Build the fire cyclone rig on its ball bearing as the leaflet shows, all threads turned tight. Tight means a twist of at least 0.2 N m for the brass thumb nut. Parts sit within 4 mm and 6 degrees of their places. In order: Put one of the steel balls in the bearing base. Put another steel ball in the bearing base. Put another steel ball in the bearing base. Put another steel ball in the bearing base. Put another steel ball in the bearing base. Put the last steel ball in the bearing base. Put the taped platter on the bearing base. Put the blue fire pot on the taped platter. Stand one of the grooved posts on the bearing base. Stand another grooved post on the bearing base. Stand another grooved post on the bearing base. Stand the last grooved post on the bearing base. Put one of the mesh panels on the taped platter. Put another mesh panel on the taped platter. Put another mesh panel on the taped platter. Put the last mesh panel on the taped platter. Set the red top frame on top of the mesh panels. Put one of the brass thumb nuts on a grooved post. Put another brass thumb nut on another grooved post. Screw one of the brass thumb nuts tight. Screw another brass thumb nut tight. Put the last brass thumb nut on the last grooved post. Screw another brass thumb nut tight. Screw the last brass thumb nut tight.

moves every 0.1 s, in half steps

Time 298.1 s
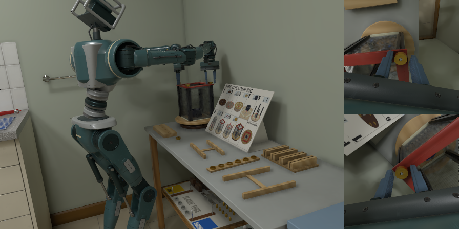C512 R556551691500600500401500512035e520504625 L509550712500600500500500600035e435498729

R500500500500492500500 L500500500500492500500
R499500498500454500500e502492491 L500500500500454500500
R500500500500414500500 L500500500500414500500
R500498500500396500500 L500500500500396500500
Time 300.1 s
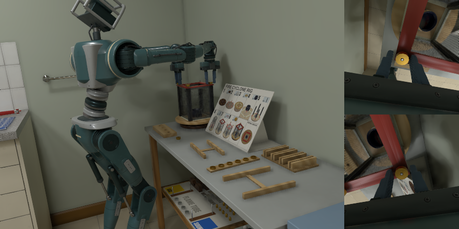C512 R556551691500600499594500534035e520501625 L509550712500600500545500411035e435497729

R500500500500392500500 L500500500500392500500
R500500500500392500500 L500500500500392500500
R500500500499392498500 L500500500500392500500
R500500500499392498500e503494497 L500500500500390500500
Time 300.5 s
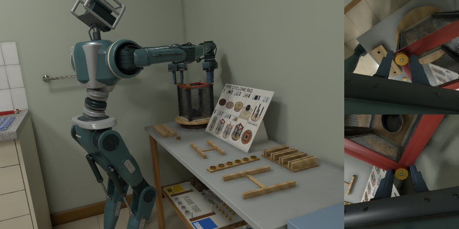C512 R556551691501600499540501591035e521501625 L509550712500600500596500471035e435497729

R500500500500398500500 L500500500500398500500
R500498500500436500500 L500500500500436500500
R500500500
R500500500500496500500
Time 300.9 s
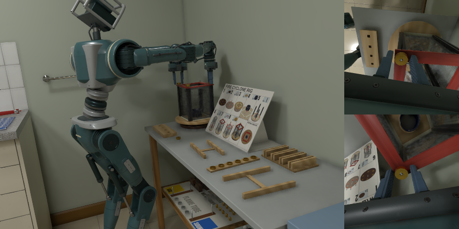C512 R556551691501600499492501600035e521500625 L509550712500600500598500520035e435497729

hold
hold
R500500500500548500500 L499500498
R502500499500586500465 L501500496500500500465
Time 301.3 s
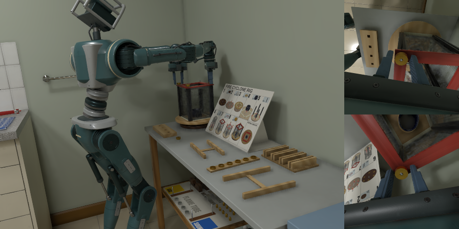C512 R556551691501600499506501600035e521501625 L509550712500600500598500520035e435497729

R502500499500562500500
R500500500500522500500 L500500500
hold
R500500500500508500500 L500500500500508500500
